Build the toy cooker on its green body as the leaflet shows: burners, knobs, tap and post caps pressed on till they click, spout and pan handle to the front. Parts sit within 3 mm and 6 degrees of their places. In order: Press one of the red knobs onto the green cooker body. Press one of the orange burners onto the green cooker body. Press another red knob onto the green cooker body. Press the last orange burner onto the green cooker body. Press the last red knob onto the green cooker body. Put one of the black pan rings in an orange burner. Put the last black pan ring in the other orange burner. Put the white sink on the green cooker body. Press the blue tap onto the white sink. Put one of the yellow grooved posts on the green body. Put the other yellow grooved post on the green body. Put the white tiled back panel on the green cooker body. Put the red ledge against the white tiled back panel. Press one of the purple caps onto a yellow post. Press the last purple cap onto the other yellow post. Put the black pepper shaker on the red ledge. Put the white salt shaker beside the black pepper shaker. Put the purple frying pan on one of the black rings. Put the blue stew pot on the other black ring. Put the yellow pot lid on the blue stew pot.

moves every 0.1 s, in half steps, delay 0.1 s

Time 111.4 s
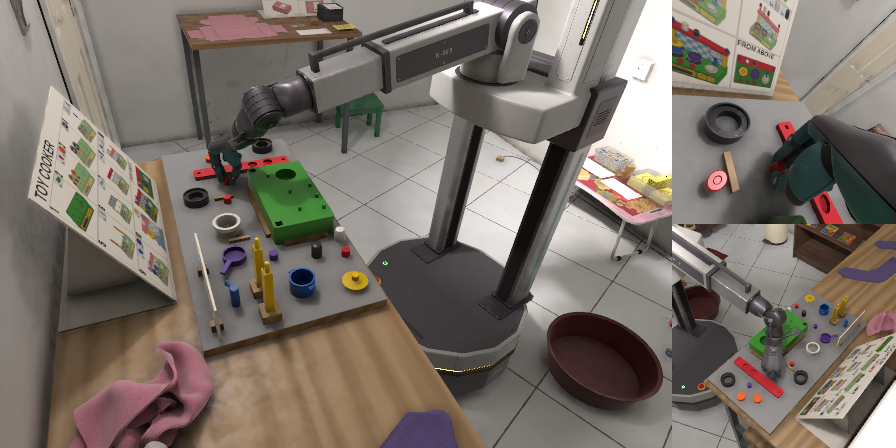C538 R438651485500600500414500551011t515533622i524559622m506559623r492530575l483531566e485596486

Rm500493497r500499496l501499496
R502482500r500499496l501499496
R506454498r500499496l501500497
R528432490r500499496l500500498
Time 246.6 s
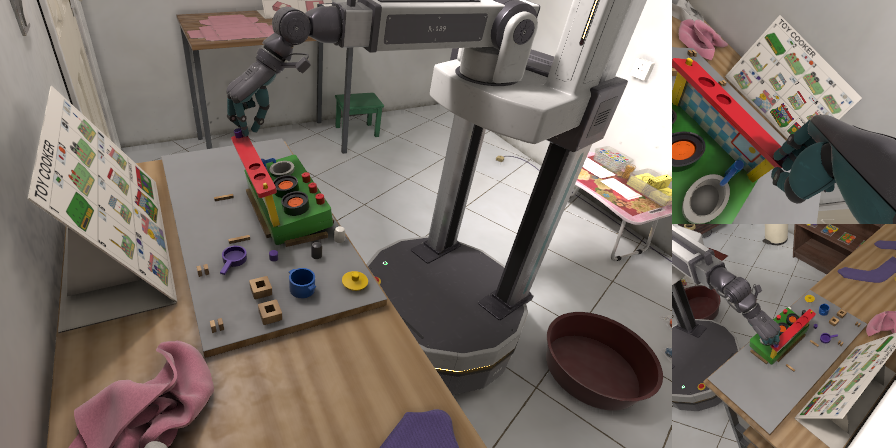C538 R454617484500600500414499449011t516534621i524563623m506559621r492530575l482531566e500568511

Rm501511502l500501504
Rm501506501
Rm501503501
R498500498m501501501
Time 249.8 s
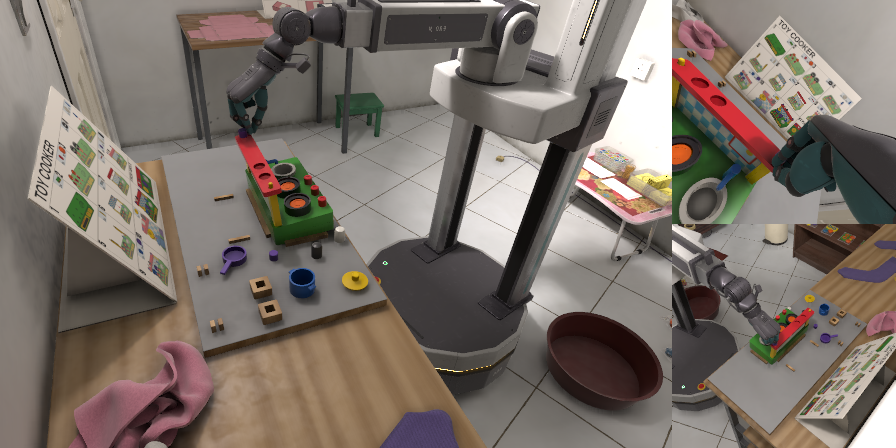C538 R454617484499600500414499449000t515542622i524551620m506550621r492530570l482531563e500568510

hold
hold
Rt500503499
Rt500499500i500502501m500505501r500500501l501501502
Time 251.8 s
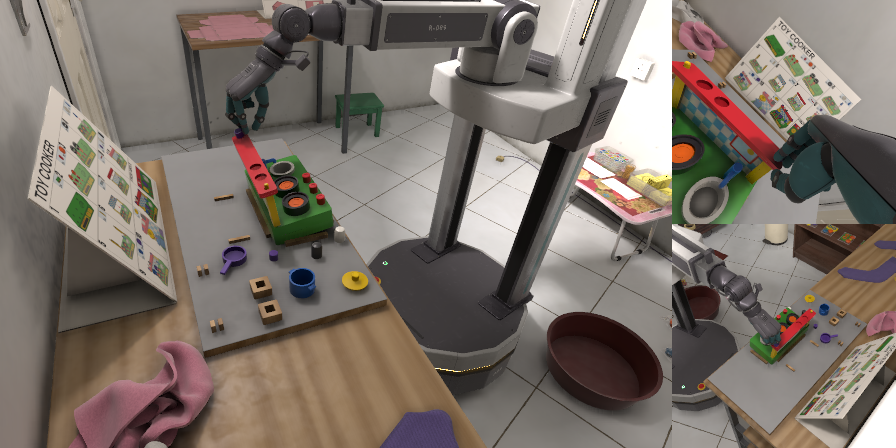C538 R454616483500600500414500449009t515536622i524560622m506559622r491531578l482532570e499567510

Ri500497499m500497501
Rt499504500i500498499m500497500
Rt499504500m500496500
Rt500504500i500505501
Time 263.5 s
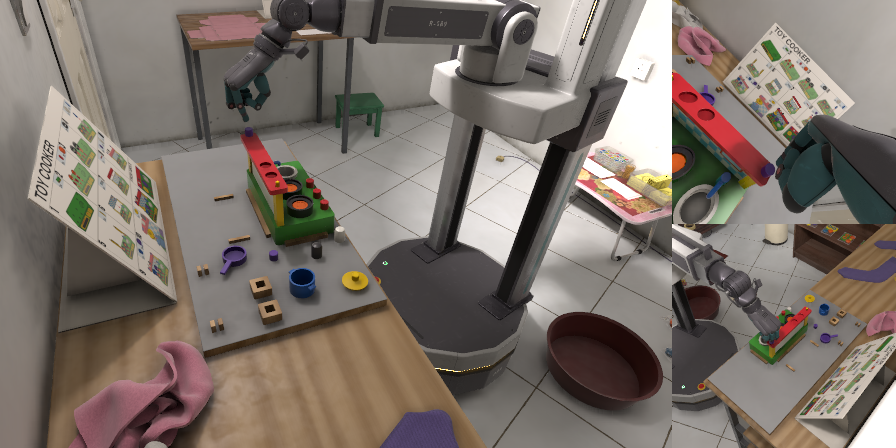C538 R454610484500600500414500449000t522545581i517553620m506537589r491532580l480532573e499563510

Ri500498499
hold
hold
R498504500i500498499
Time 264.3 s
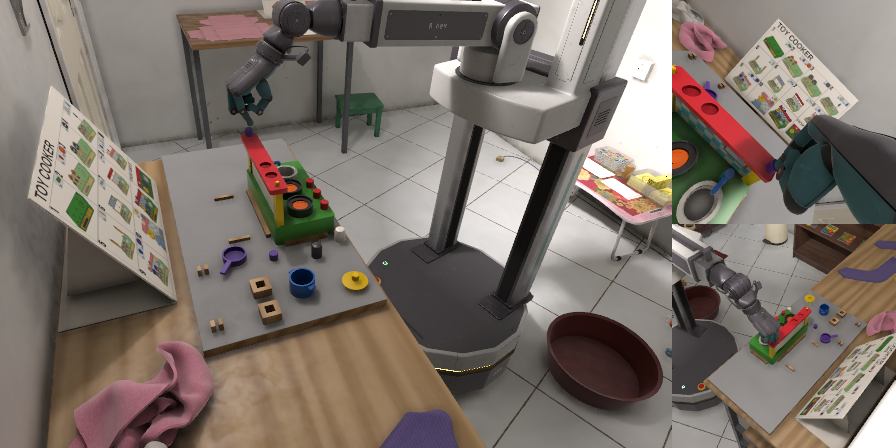C538 R454614484500600500414500449000t521545580i518548618m506537589r491531578l481532571e500565510

R498512500
R498512500
R498516500
R498518500i499504502
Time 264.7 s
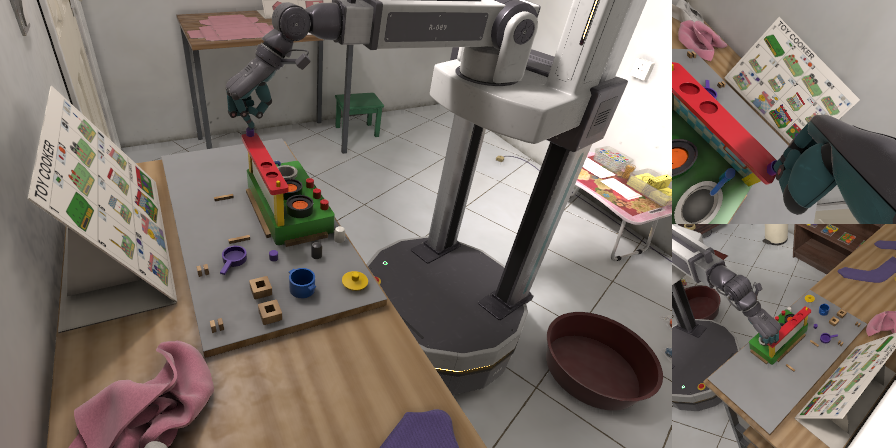C538 R454615484499600500414500449000t521545580i519543616m506537589r491531578l481532571e499567510

hold
R496502498500500500500i499508503
R498502500
Ri499508503
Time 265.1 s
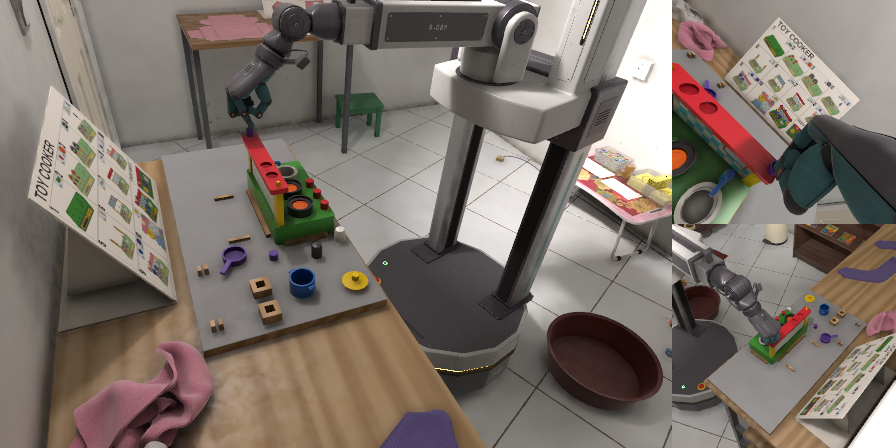C538 R454615483499600500414499449000t521545580i519545617m506537589r491531578l481532571e499567510

hold
Ri498507502
Ri498507502
hold
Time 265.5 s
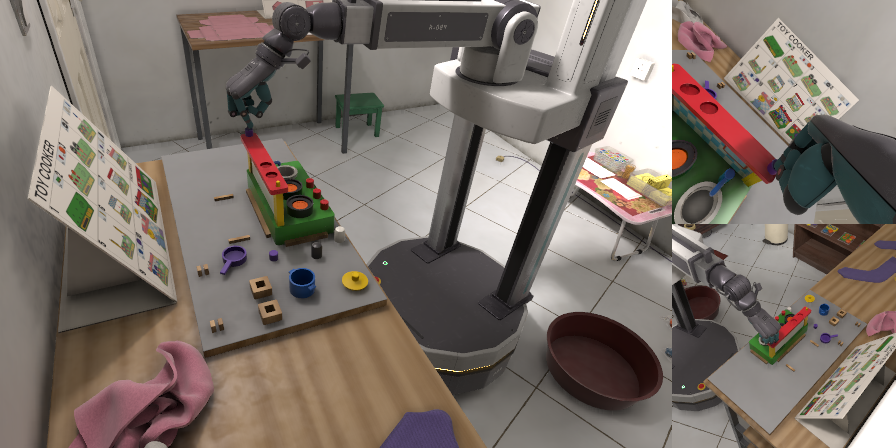C538 R454615484499600500414499449000t521545580i518547618m506537589r491531578l481532571e500566510

R498508500i498509503
R500512500
R498514500
R498516500i499507502
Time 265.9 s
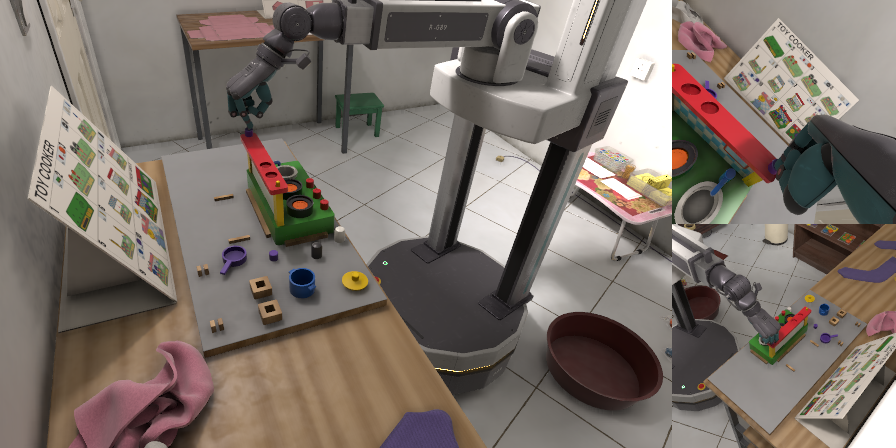C538 R454615484499600500414499449000t521545580i518548618m506537589r491531578l481532571e500567510

R498516500502500498500i499507502
R498516500i499507502
Ri498509503
hold
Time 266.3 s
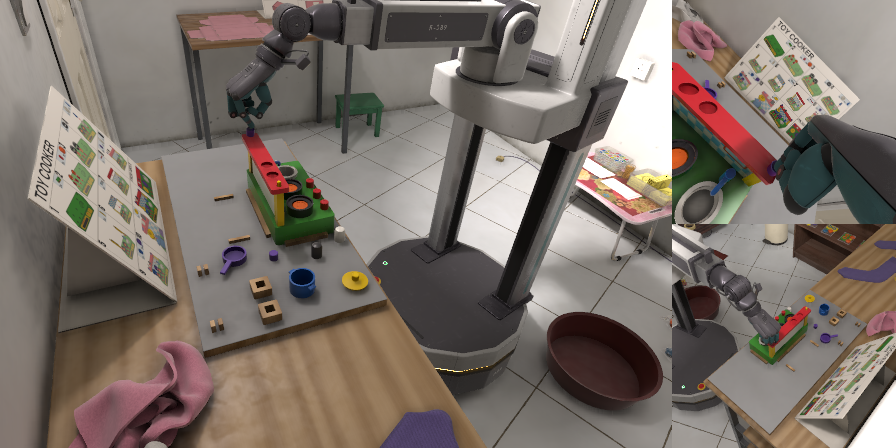C538 R454615484499600500414499449000t521545580i519544616m506537589r491531578l481532571e499567510

Ri498510504
Ri498509504
hold
R498516500i499506503
R498518500
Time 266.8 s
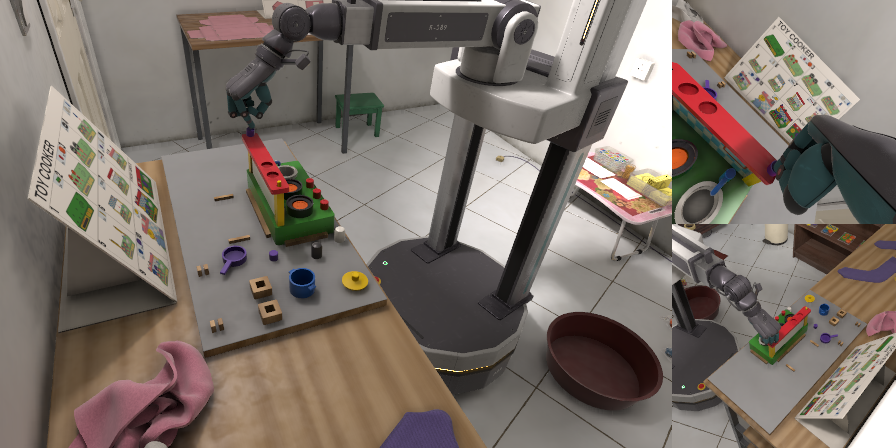C538 R454615484499600500414500449000t521545580i519544617m506537589r491531578l481532571e499567510

R496522498
R496524498
Rt500501500i498508503
R500524500
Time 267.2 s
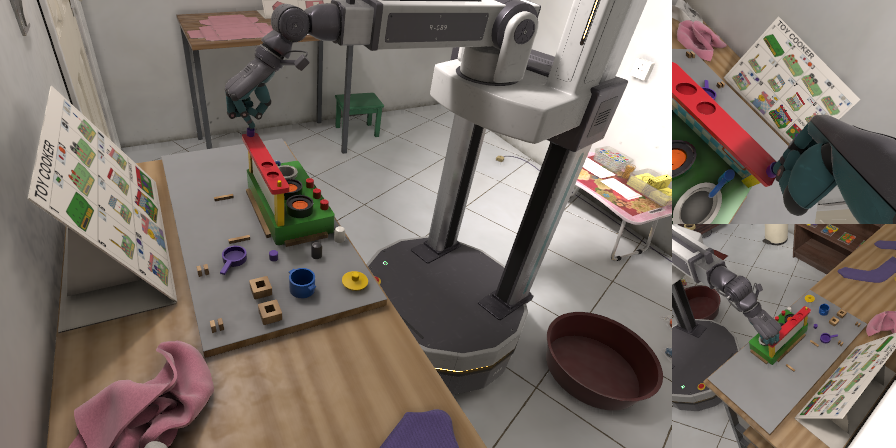C538 R454616483499600500414499449000t521544580i519541616m506537589r491531578l481532571e499567510

Ri498511504
Ri497513505
Ri497514505
Ri497515506
hold
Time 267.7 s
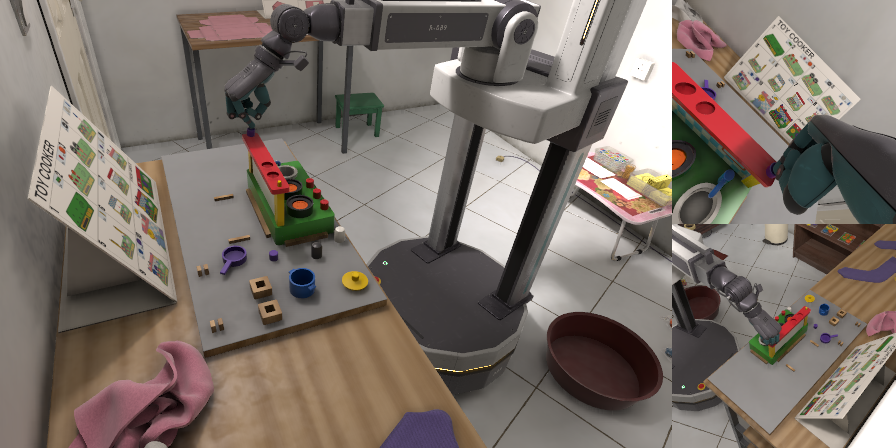C538 R453616483500600500414500449000t522545580i520540614m506537589r491531578l481532571e498567510

R502516500i497514506
R504508502
R502500502
R500494500i498511504
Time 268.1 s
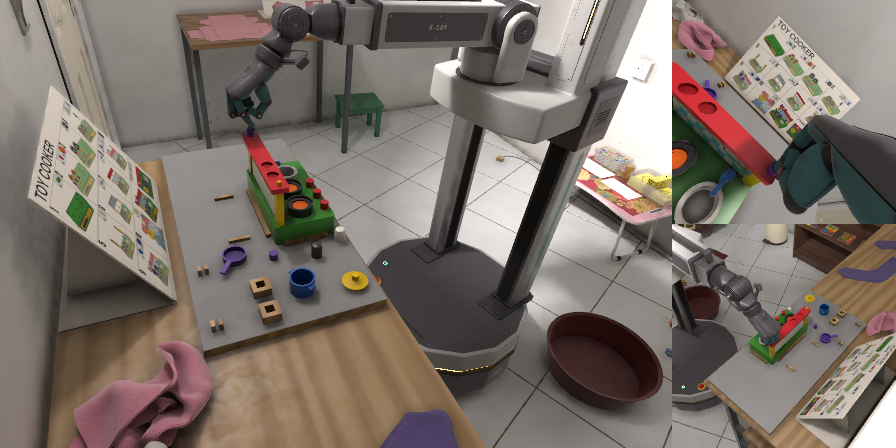C538 R454615484500600500414500449000t522545580i519545617m506537589r491531578l481532571e499567510

R498484498
R498472496500500498500i499506502
R498474496i500498500
R498486498
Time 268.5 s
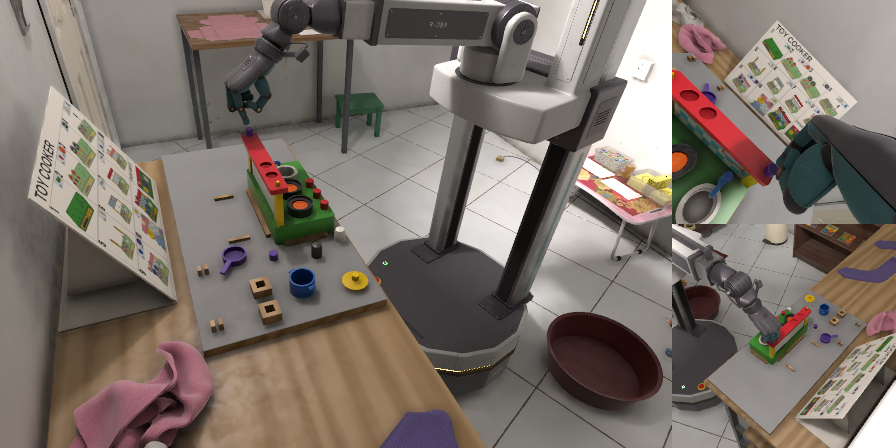C538 R454611483500600500414501449000t522545580i517555621m506537589r491531578l481532571e499564510

Ri501496499
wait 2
Ri500499500
Ri500501500
Rt499499509i499510503m499502504
Rt497486530i500524504m498514520
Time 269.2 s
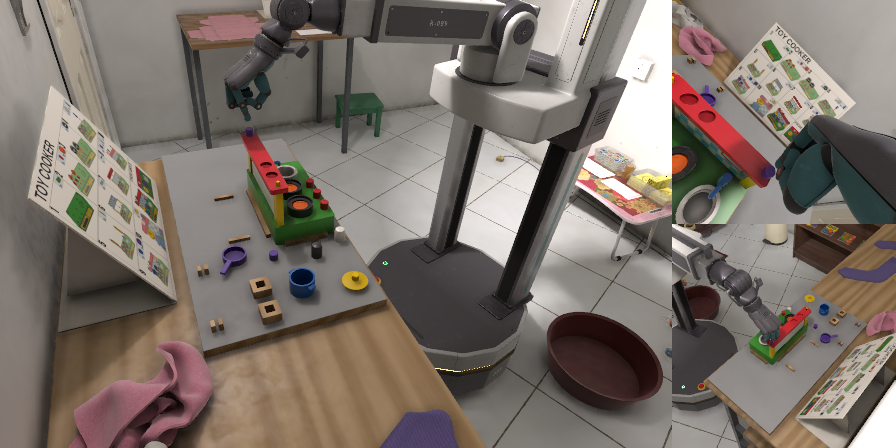C538 R454610483501600500414501449000t522545580i518550619m506537589r491531578l481532571e499562509

Rt495461540i502540502m498542533
Rt495450530i505540497m500561527l501500500
Ri505527496m502551513
Ri504514497m502526502
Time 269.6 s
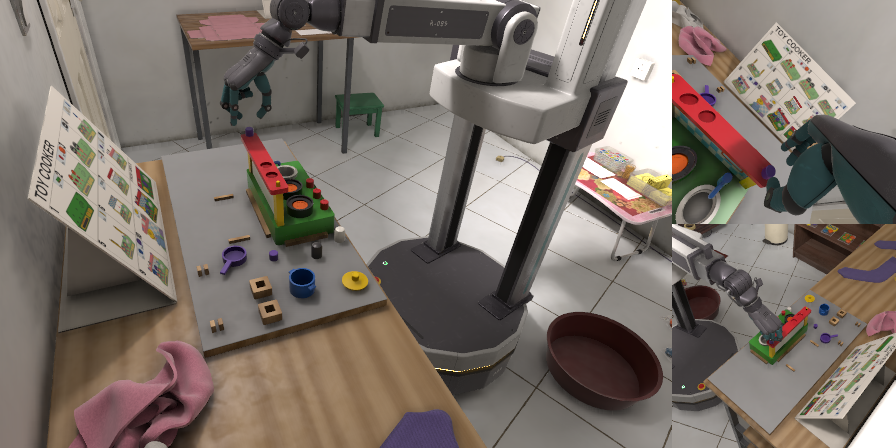C538 R454610483501600500414501449056t517512621i519590623m504576622r491531578l481532571e499562509

Rt499491499m501510499l501500500
hold
Rt500502500i501497501m500499500
Rt500507500i500494502m500494500
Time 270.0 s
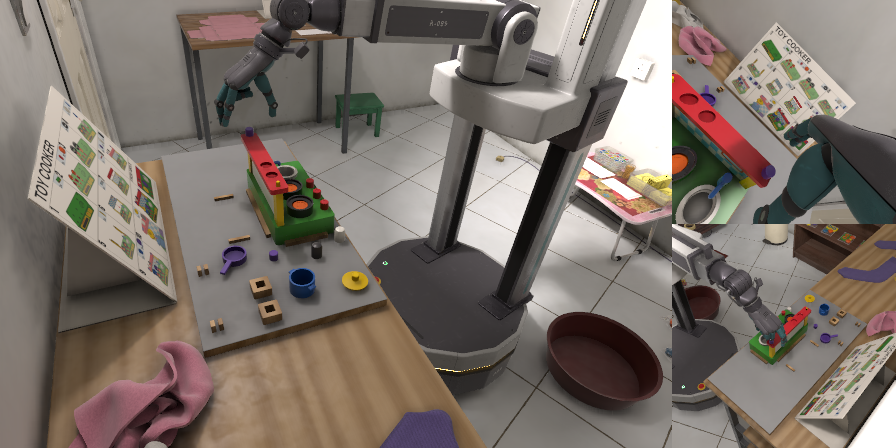C538 R454610483501600500414501449093t515491622i523603619m506604623r491531578l481532571e499562509

Rt500510500i500491503m500491500
Rt500511500i500490503m500490500
Rt500511500i500490502m500489500
Rt500511500i500490501m500489500
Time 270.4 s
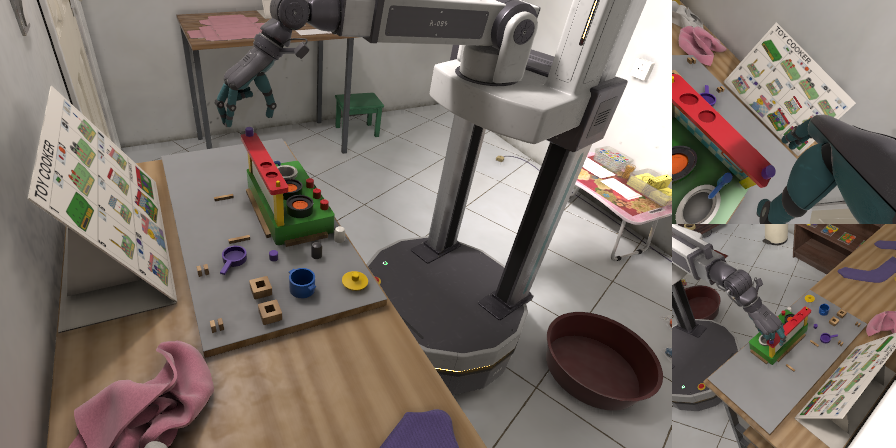C538 R454610483501600500414501449075t515503622i524592622m506593623r491531578l481532571e499562509

Rt500509500i500489501m500489500
Rt500507500i500489500m500489500
Rt500505500i500490500m500489500
Rt500505500m500489500
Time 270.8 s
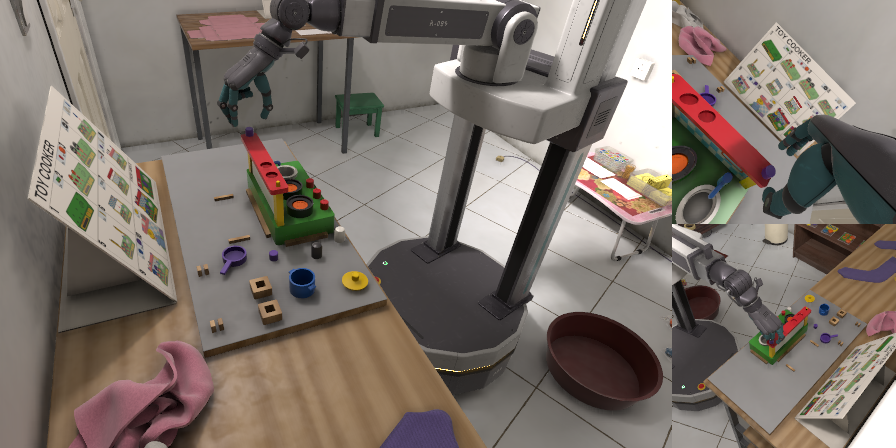C538 R454610483501600500414501449050t515514622i524578623m506579623r491531578l481532571e499562509

Rt500506500i500493500m500494500
Rt500507500m500496500
Rt499500500
Rt500508498i499494499m500494498r500499498l501500498
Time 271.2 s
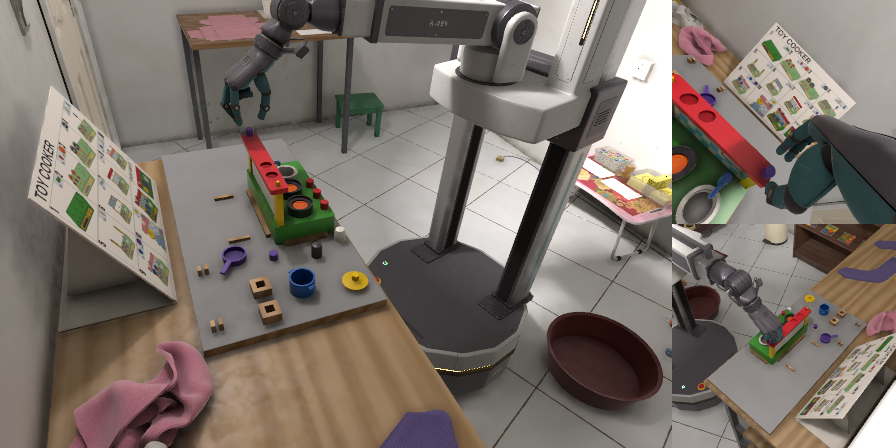C538 R454610483501600500414501449036t515520622i524571623m506571623r491531578l481532571e499562509

Rt500501500i500500499m501500500r500499500l501500500
Rt500501500i500501500r500500501
Rt500501501
Rt500502500m500501500
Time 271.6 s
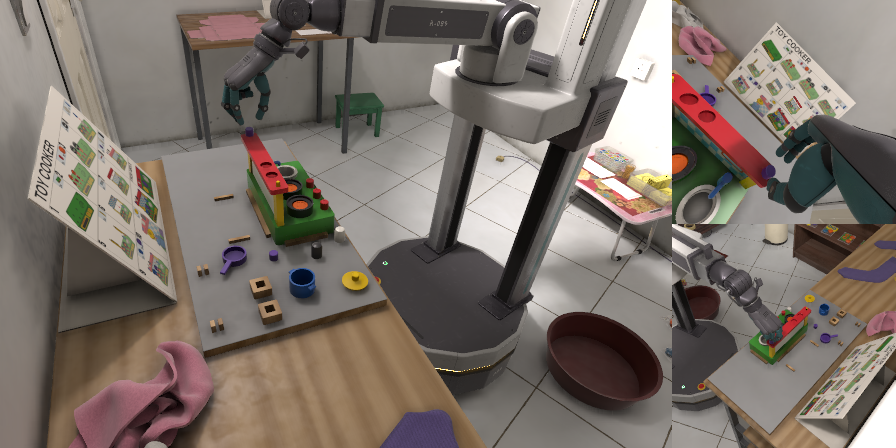C538 R454610483501600500414501449031t515523622i523569623m507569623r491531578l481532570e499562509

hold
hold
R498518500
R498534500500500502500
R498536498
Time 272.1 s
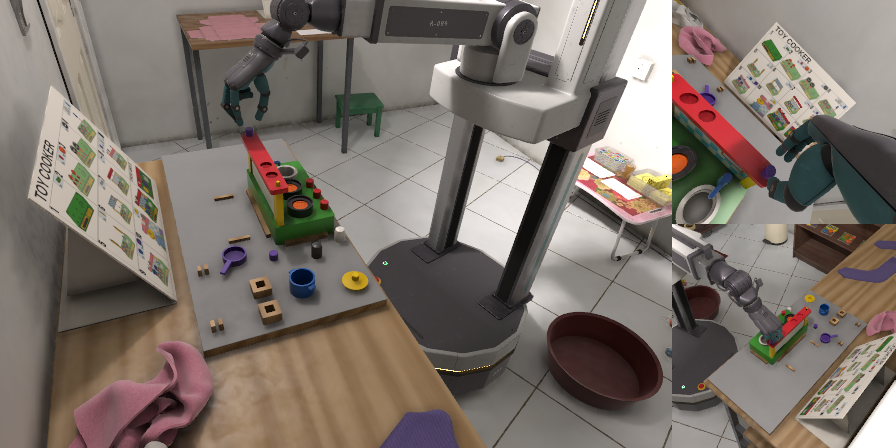C538 R454612483501600500414501449030t515525622i523570623m507570623r491531578l481532571e499565510

R498526498
R498514500
hold
hold
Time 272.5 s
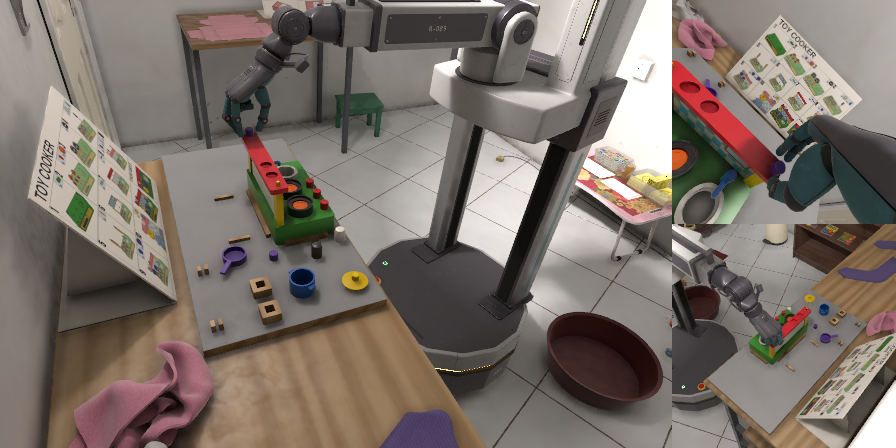C538 R454617483500600500414500449030t515525622i523570623m507570623r491531579l481532571e499568509

Rt500502500i500497500m500498500
Rt500505500i500494500m500495500
Ri500494500m500495500
Rt500504500i500493499m500495500
